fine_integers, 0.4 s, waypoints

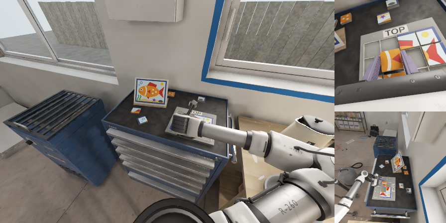R 727 -40 1004, 76 -17 -63, -23 -97 0, 49. Base. Camera 253 11 1468, 74 9 -66, 13 -99 0
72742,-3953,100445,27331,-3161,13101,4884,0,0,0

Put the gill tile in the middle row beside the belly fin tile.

72519,-3780,99445,27338,-3144,13106,3884,1,0,0
